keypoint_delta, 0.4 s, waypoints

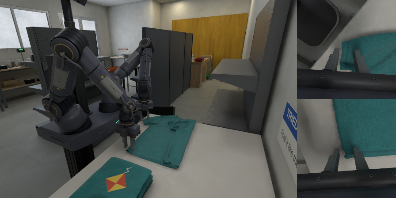R -110 476 662, -1 100 0, 88 1 -47, 31. L -39 477 959, 0 100 0, 99 0 15, 31. Base. Camera 1302, -1 33 94, 100 3 0

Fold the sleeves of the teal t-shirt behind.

R500507500499501500499501500 L499507501501499498501500499 B501501501
